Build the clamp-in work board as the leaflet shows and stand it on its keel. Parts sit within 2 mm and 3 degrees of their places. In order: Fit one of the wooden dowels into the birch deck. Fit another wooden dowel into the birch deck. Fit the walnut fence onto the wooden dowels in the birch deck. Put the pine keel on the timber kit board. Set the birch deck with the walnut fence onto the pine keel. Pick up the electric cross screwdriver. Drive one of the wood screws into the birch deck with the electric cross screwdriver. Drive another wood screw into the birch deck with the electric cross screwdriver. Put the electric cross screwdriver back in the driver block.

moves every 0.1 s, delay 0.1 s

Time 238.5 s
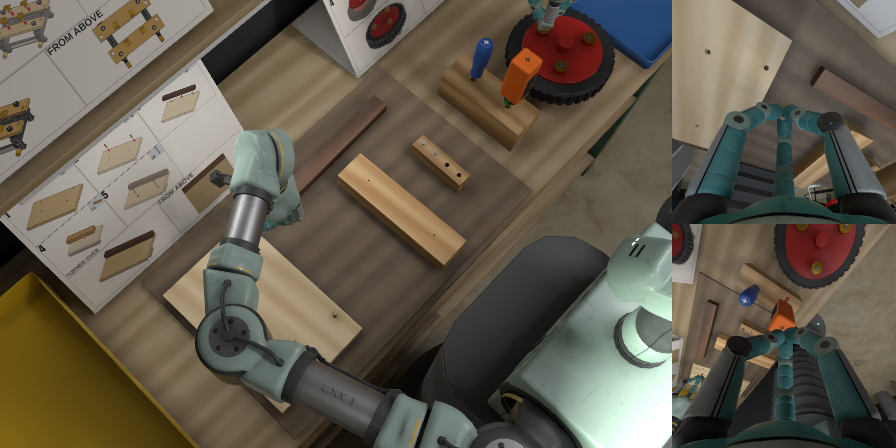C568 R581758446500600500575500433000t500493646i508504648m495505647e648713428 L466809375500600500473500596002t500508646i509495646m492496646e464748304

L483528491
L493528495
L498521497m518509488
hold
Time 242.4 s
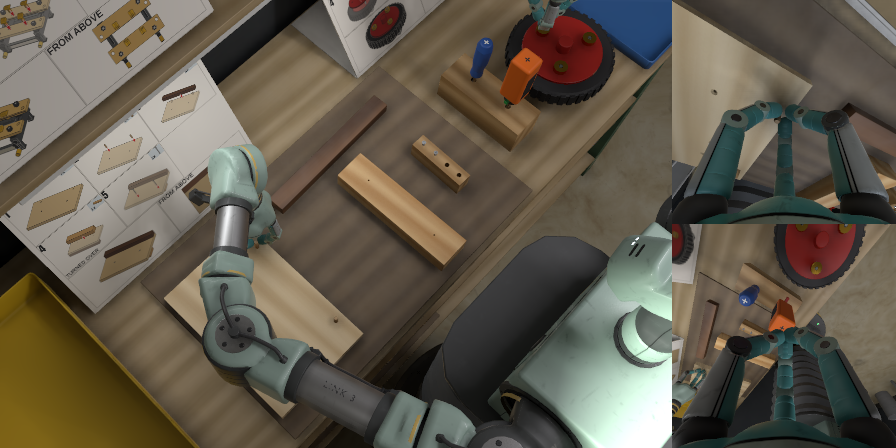C568 R581758446500600500575500433000t500493646i508504648m495505647e648713428 L460822373502600492473508596011t500513645i513494646m488494646e466754308

Lt500503501m498498501
hold
Li500499500
Lt500499500
Li499500500m501501499
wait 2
L500496498502500500500
L500491497504500501500
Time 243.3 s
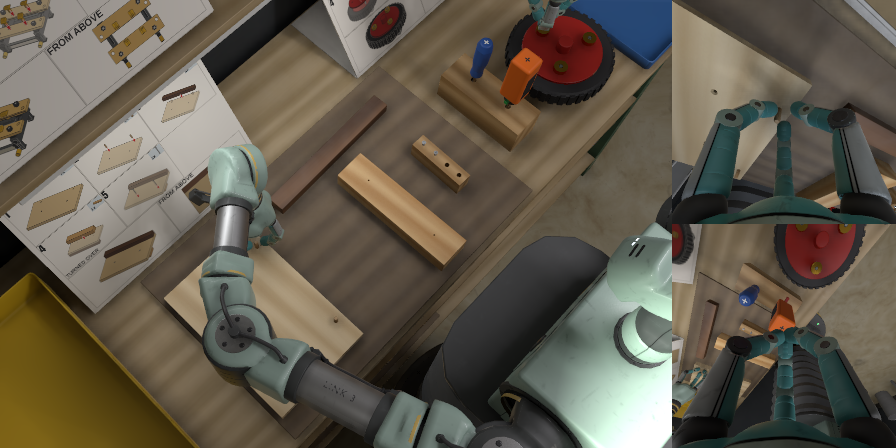C568 R581758446500600500575500433000t500493646i508504648m495505647e648713428 L460822373501600492473508596018t500517646i515491646m485491646e466754308

L500486496506500501500
L500483496507500501500
L501486497
hold
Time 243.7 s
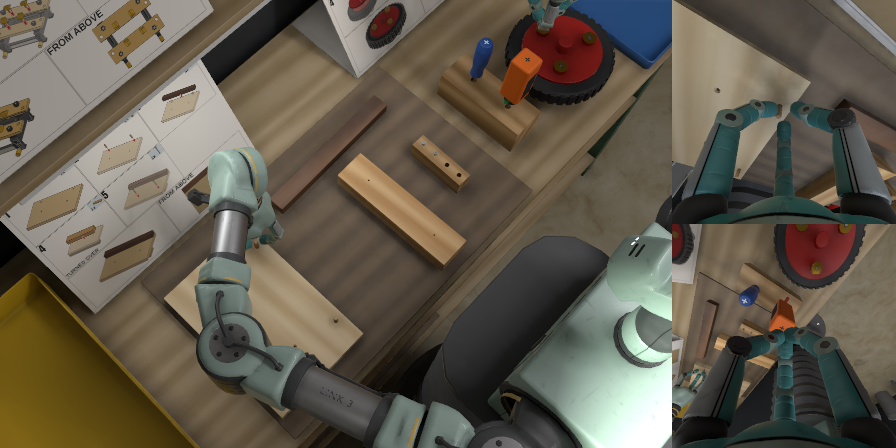C568 R581758446500600500575500433000t500493646i508504648m495505647e648713428 L460819373501600497473503596018t500517646i515491646m485492646e465753304

L501495498
L500497499501500500500
hold
hold
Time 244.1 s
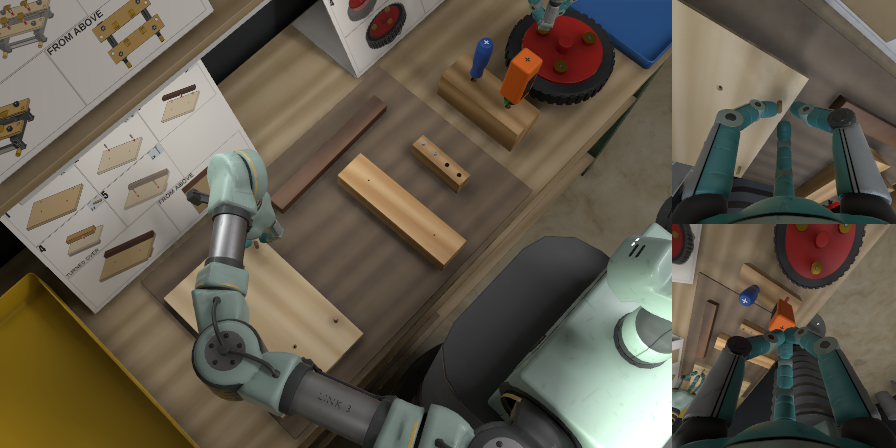C568 R581758446500600500575500433000t500493646i508504648m495505647e648713428 L461817373500600500473500596018t500517646i515491646m485492646e464752302

L502498494
L503498491
hold
hold
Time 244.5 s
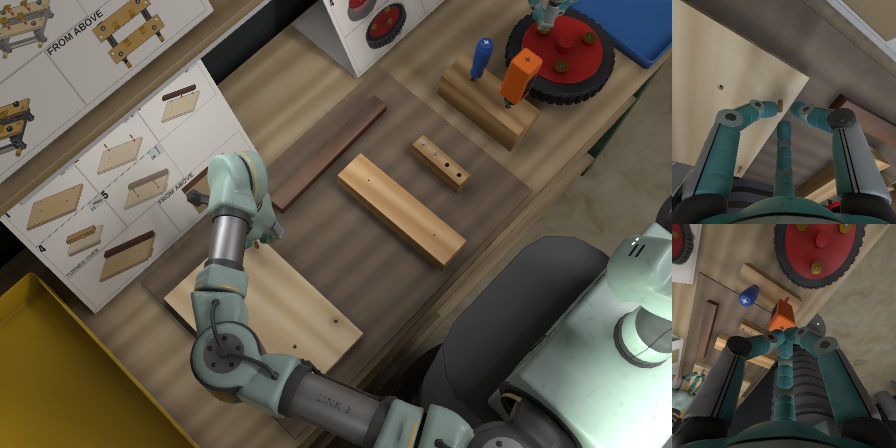C568 R581758446500600500575500433000t500493646i508504648m495505647e648713428 L461817372500600500473500596018t500517646i515491646m485492646e463752301

hold
hold
Lt500497500i497502500m503502500
Lt500496500i496502500
Lt500496500i496502500m503502500
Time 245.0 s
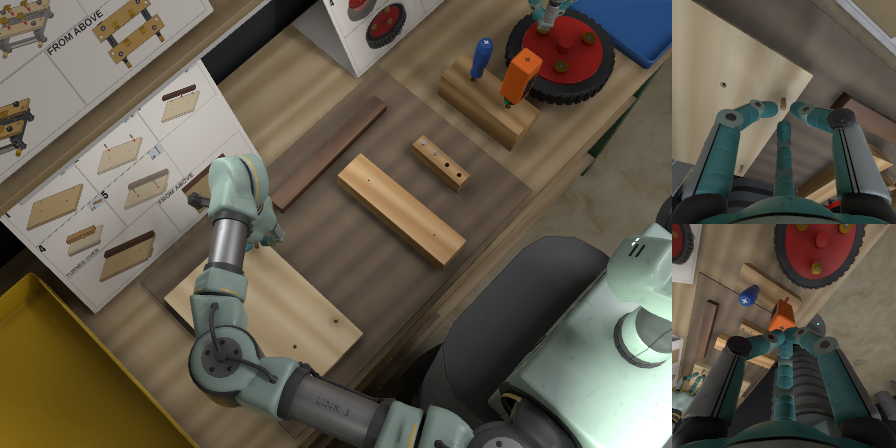C568 R581758446500600500575500433000t500493646i508504648m495505647e648713428 L461817371500600500473500596017t500517646i514492646m486492646e463752300

Lt500496500i496502500m504502500
Lt500496500i496502500
Lt500496500i496503500m504502500
Lt500496500i496503500m504502500
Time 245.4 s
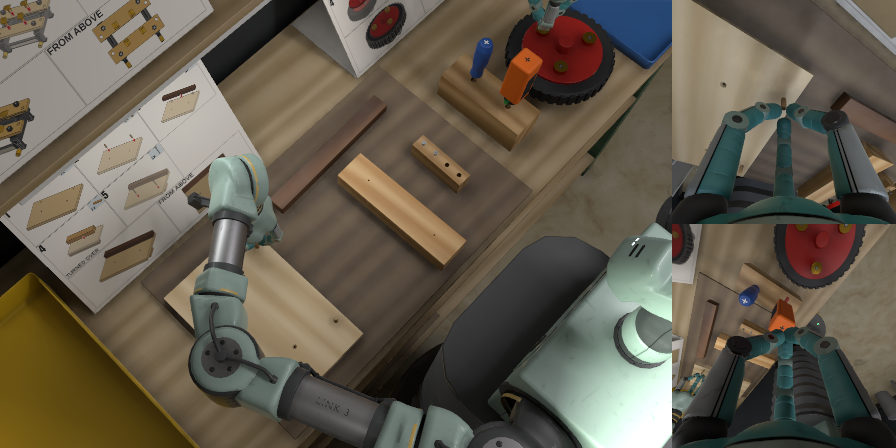C568 R581758446500600500575500433000t500493646i508504648m495505647e648713428 L461817371500600500473500596005t500510646i509495647m490494646e463752300

Lt500496500i496503500m504502500
Lt500496500i496502500m504502500
Lt500498499i497502498m503502498
Lt500495498i493504496m506503497
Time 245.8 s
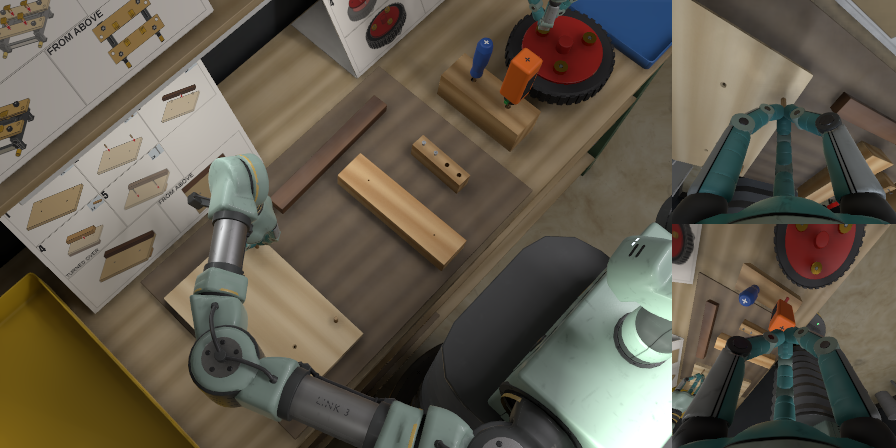C568 R581758446500600500575500433000t500493646i508504648m495505647e648713428 L461817371500600500473500596000t500507647i506496647m493496647e463752300

Lm506504497
L500499498m506503497
L500503498
L500507498
L500511498
L500512499
L500512499
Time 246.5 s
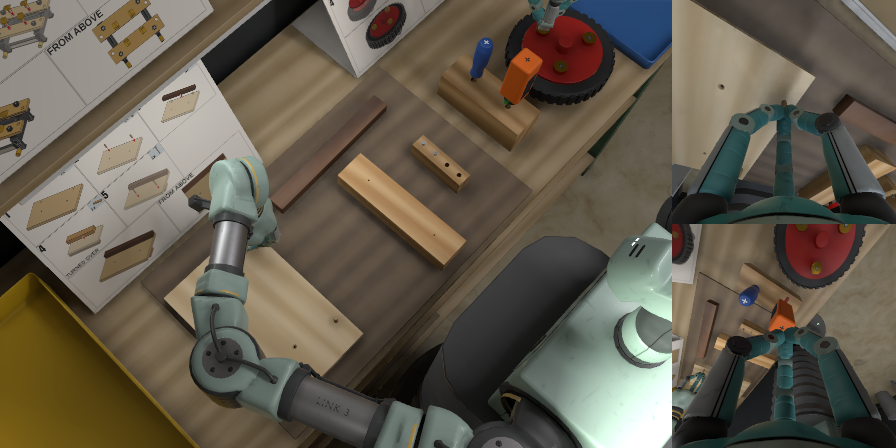C568 R581758446500600500575500433000t500493646i508504648m495505647e648713428 L461819371500600500473500596000t500506647i505497647m494497647e463753300

L501515498t500495497i492505495m507504496
L501518498
L501520498
Li492505496
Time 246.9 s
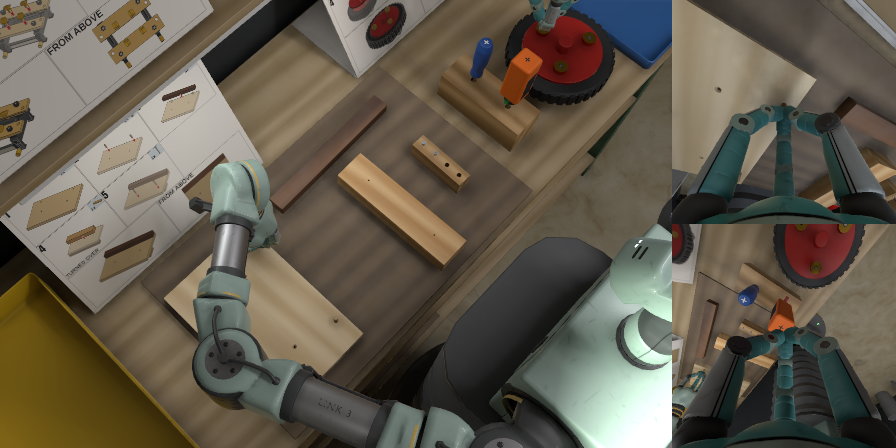C568 R582758445500600500575500433000t500493646i508504648m495505647e648713428 L461821371500600501473499596000t500505646i505497646m495497646e463755300

hold
hold
R485501496 L501501498
R470503491t500494501i502503499m497501500 L500485498
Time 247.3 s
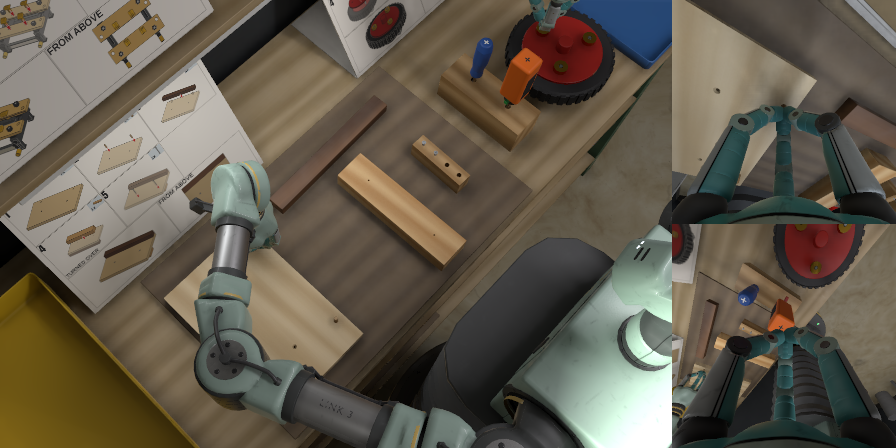C568 R582758445500600500575500433000t500493646i508504648m495505647e648713429 L461822371500600501473499596000t500505645i505496646m495496646e463755301

R452506485t500478502i517511501m482509501 L499461495
R442509479t500469501i526516500m473515500 L495440489500502500500
R438513476500500501500t500475500i524514500m476513500 L486438471500507500500t500494497i491506494m508505495
R437518475t500487499i514508499m485508499 L475453450500513500500t500492496i489507493m510506494
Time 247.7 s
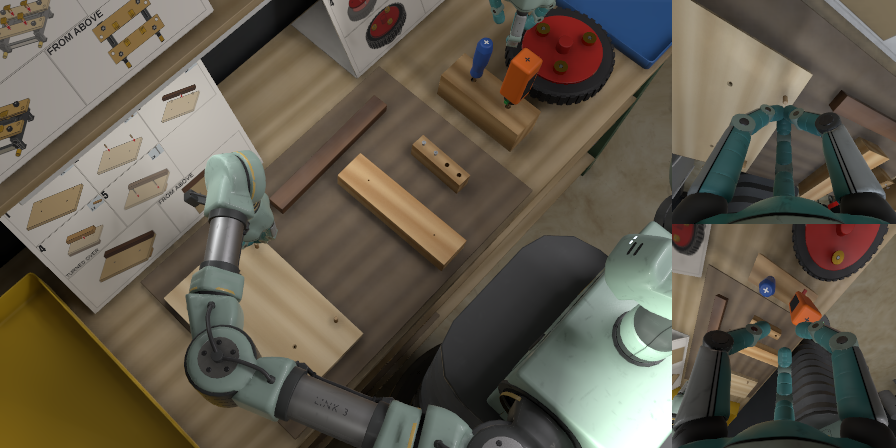C568 R564761441501600500575499433051t500465647i529517648m473517647e634712431 L459808369500600500475500597000t500507646i506496647m494496647e461746297

R438526476 L466474435500517500500i488507493m511506494
R438533478 L460488427500520500500t500490495i487508492m512507493
R440539479m499500500 L457495424500521500500i486509491m513508492
R443542481 L457498423499521500500t500489494i485509490m514508491
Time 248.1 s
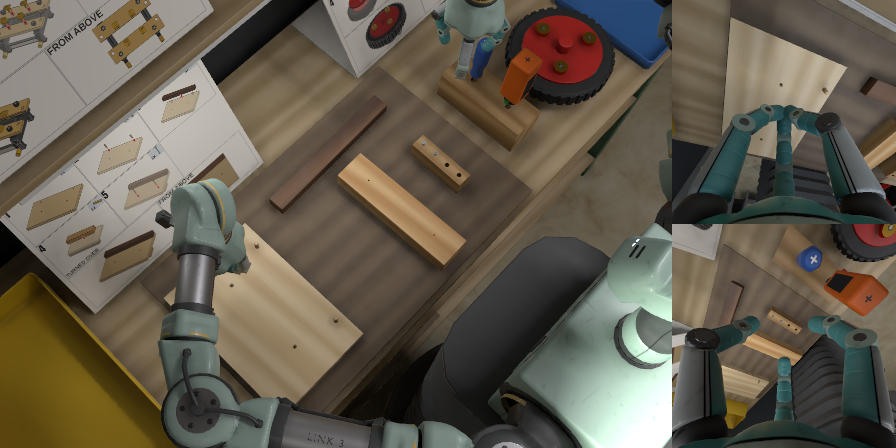C568 R547769435500600500575500433063t500460647i534520647m466520647e620714432 L450802351500600501492499600000t500507646i505496647m494497647e458741283

R445544481i500499500 L458498424499521500500t500495497i492505495m507504496
R446544481 L461499427499520500500t500497498i495503497m504503497
R446544481 L467498437500517500500
R446545481 L474499451500513500500
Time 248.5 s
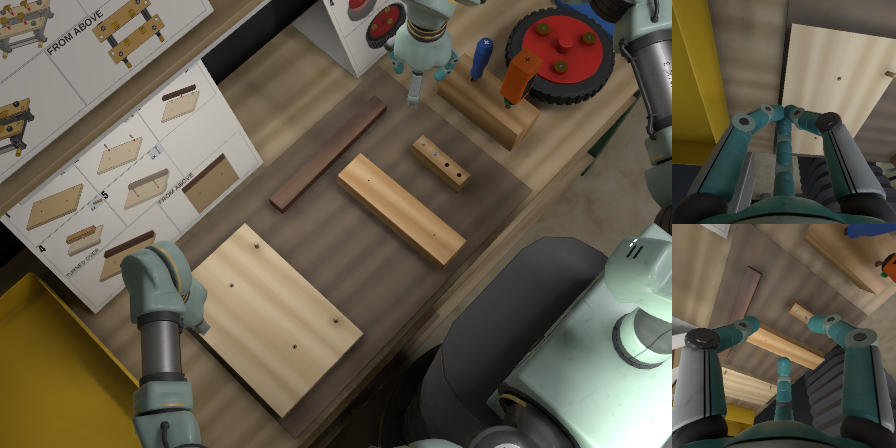C568 R529783429501600500575500433063t500460647i535519647m466520647e602721432 L436802327500600500514500599000t500508647i506496647m493497647e456739262

R446545482 L484499469500508500500
R447545482
R447545483 L498498494
R448544483
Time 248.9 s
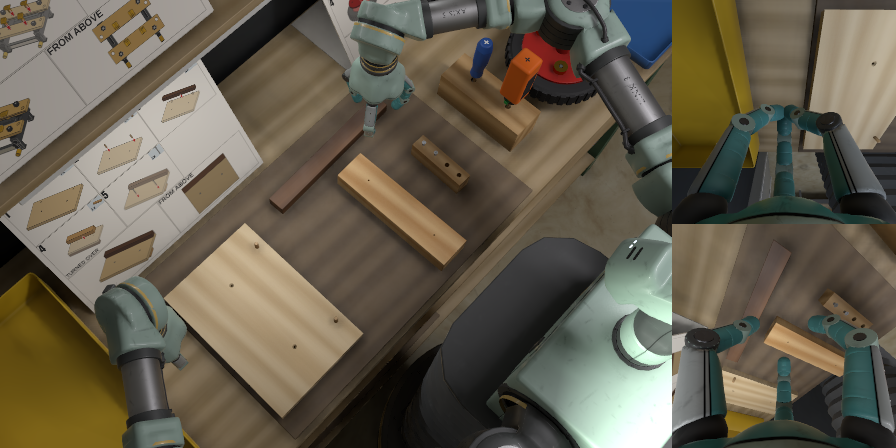C568 R512797423501600500575499433063t500460647i534519647m466520647e585730428 L430802317500600500523500597000t500508647i506496647m493497647e458738252

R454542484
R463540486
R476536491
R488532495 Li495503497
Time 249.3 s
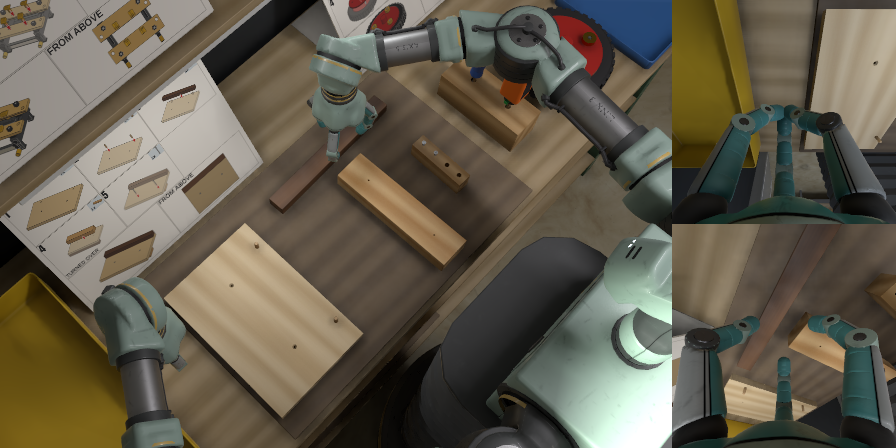C568 R497811418501600500575499433063t500460647i534519647m466520647e569740419 L430802317500600500524500597000t500508647i506496647m493497647e458738251

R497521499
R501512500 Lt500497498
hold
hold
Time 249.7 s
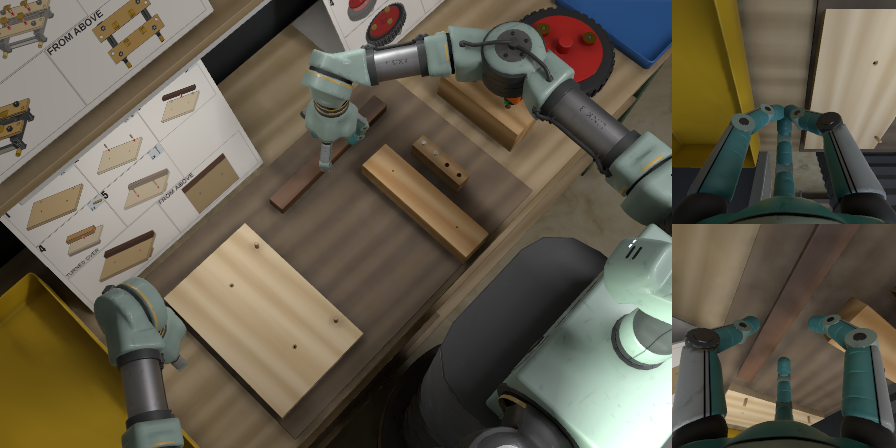C568 R495818418500600500575500433063t500460647i534519647m466520647e565746416 L430802317500600500524500597000t500508646i506496647m493497647e458738252

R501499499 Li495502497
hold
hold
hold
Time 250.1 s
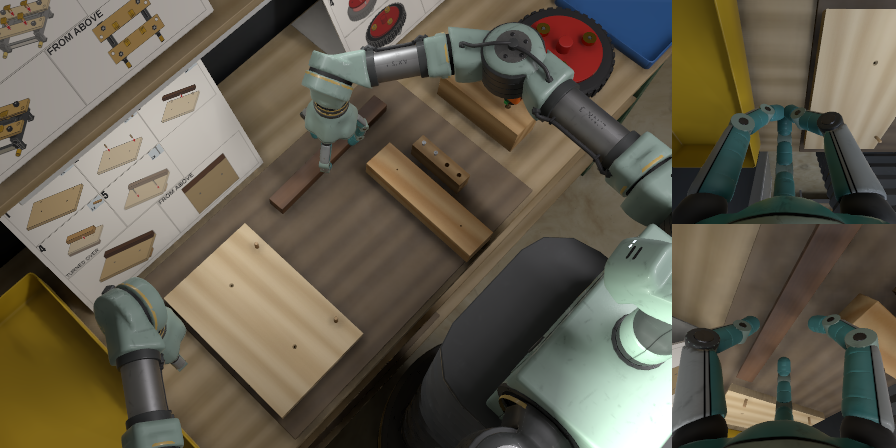C568 R495818418500600500575500433063t500460647i534519647m466520647e565746416 L430802317500600500523500597000t500508646i506496647m493497647e458738252

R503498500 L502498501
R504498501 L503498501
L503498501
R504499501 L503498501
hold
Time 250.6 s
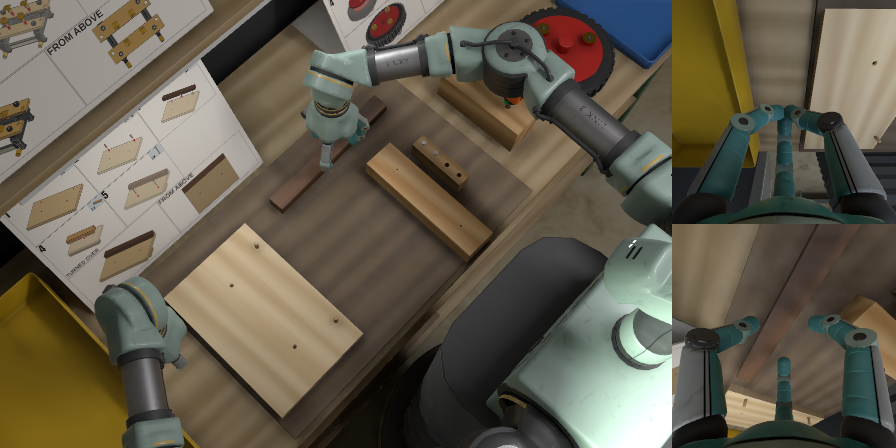C568 R495818418500600500575500433063t500460647i534519647m466520647e565746416 L430802317500600500523500597000t500508646i506496647m493497647e458738252

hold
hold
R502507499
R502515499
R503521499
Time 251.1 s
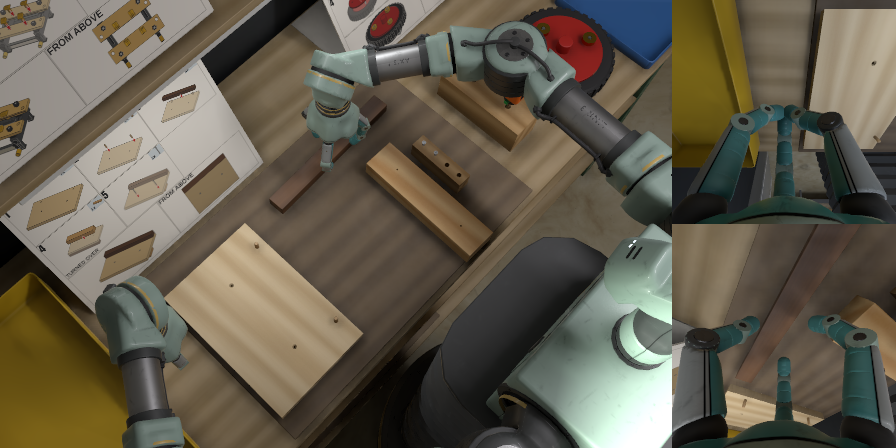C568 R496819418500600500575500433063t500460647i534519647m466520647e566746417 L431802318500600500523500597000t500508646i506496647m493497647e458738252

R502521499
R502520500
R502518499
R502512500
